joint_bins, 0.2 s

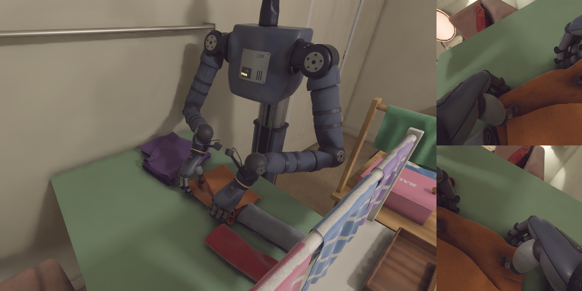R joints 17 18 -55 104 -2 -75 74, 446 -6 825, -3 25 -97, 98 -16 -7, 29, tips 15 25 124, 21 68 125, 4 69 125, -12 69 122, -28 71 109. L joints 5 26 -27 107 24 -63 27, 463 133 826, -11 -23 -97, -98 16 8, 16, tips 16 -34 123, 20 -64 124, 4 -67 124, -13 -64 122, -28 -66 110. Torso joints 789. Base. Camera 909 486 1441, -66 -54 -53, -65 76 3

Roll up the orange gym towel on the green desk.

126 129 125 132 117 129 131 34 128 137 126 128 124 127 128 127 127 128 126 128 128 127 128 122 129 129 133 122 137 129 30 128 125 128 128 130 128 128 130 128 128 128 128 128 129 128 128 128 128 128
